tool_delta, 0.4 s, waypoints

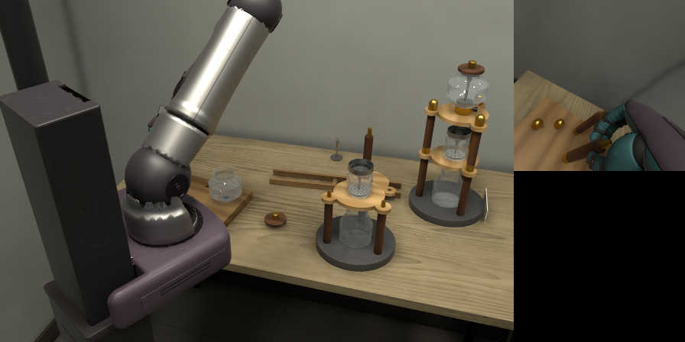R -267 679 1227, 0 100 0, -87 0 50, 12, tips 15 32 124, 24 59 125, 7 60 126, -10 41 57, -21 40 52. Base. Camera 848, -2 52 85, 100 3 0

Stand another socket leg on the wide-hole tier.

R499490474500500501488t500515495i499493497m499491496r499502499l500500500
